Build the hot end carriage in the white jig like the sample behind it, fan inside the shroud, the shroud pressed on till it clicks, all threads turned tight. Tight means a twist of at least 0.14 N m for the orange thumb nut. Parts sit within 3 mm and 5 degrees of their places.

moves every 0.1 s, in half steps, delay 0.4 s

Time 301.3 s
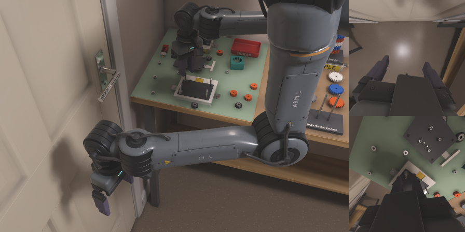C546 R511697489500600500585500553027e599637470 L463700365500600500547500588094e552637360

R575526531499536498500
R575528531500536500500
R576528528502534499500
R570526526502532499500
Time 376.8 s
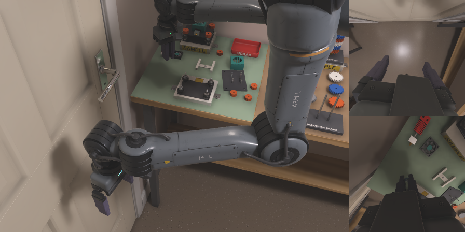C546 R498698503500600500584500555011e585636472 L463700365500600500547500588094e552637360

R565496418
R560498425
R552502439
R535506459
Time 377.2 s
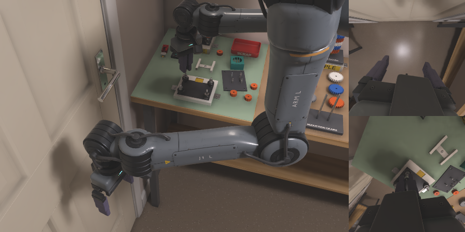C546 R513697484500600500584500555011e604637469 L463700365500600500547500588094e552637360

R519510476
R508508489
hold
R500500500
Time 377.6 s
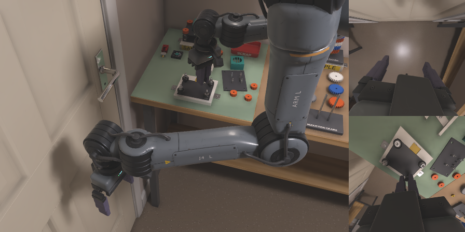C546 R525697469500600500584500555011e615636471 L463700365500600500547500588094e552637360

hold
hold
R500502500
R501506497
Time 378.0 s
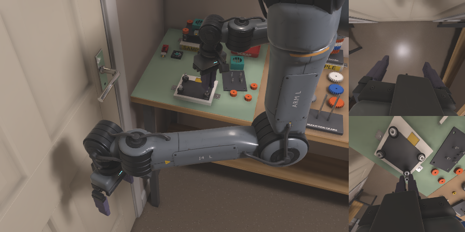C546 R527698467500600500584500555011e616636470 L463700365500600500547500588094e552637360

R501512497
R500516500
R501522502
R500526500
R500520500
R500510500
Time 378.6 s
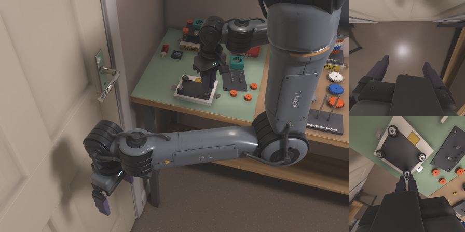C546 R527700466500600500584500554011e616636469 L463700365500600500547500588094e552637360

hold
hold
R500500500500500500511
hold
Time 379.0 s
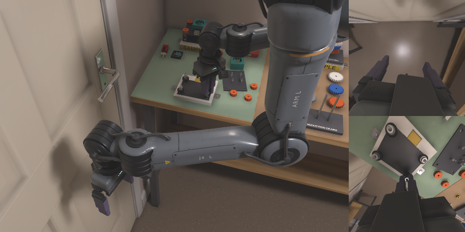C546 R527704466500600500584500555011e615636467 L463700365500600500547500588094e552637360

hold
hold
R500498500
R500482500
R501460502
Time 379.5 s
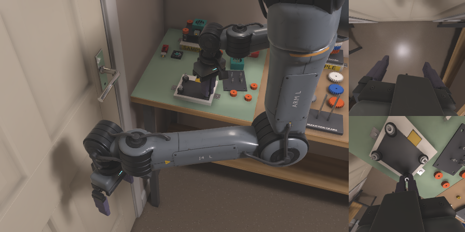C546 R527705467500600500584500555011e615636467 L463700365500600500547500588094e552637360

R515440515
R532434531502496499540e538492525
R555470548502490499540e557486497
R569512563500486500540e565482464
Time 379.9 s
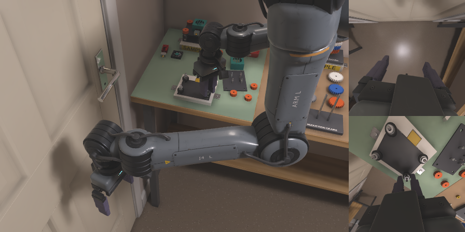C546 R527702466500600500584500555022e616636469 L463700365500600500547500588094e552637360

R576536567499486498539
R576542567500486500500
R568538561500488500500
R558534551502490499500
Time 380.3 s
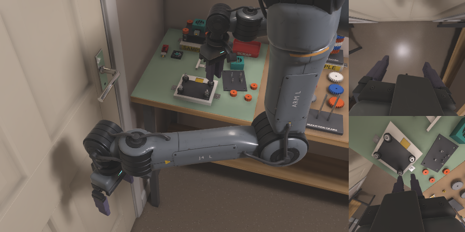C546 R536693475500600501581500559033e627633469 L463700365500600500547500588094e552637360

R540524538502492499500
R526514525
R513508511
hold
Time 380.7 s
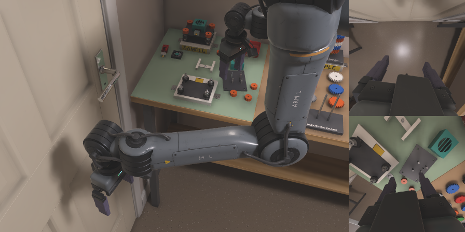C546 R551701488500600500575500566065e634630453 L463700365500600500547500588094e552637360

hold
hold
R500512500
R498524501500498500500
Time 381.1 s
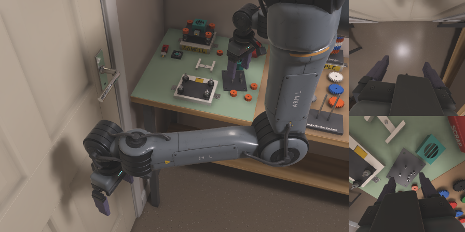C546 R556704493500600500573500568065e633629450 L463700365500600500547500588094e552637360

R498530501
R500532500
R502526499
R500516500500500500474
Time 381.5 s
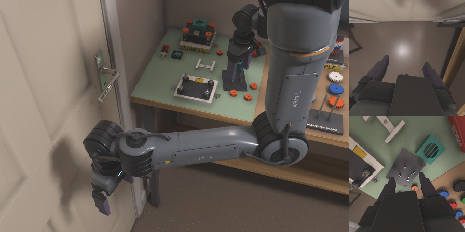C546 R556706493501600500573499568065e632629450 L463700365500600500547500588094e552637360

hold
R500502500
hold
hold
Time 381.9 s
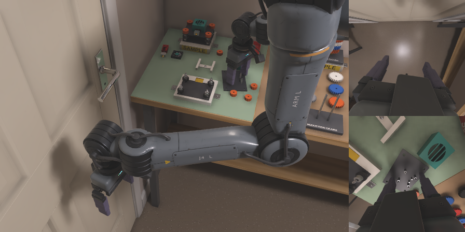C546 R556712493501600500573499569065e631630449 L463700365500600500547500588094e552637360

hold
R500496500
R497482499
R495464498
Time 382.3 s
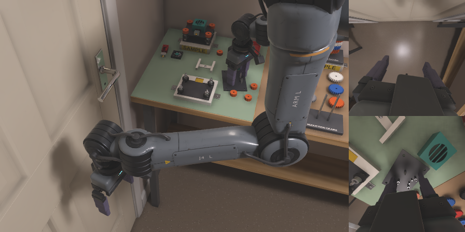C546 R556712493500600500573499569051e631630449 L463700365500600500547500588094e552637360

R486440496
R475424491500496500500
R469442489500480500500
R469470489500460500500
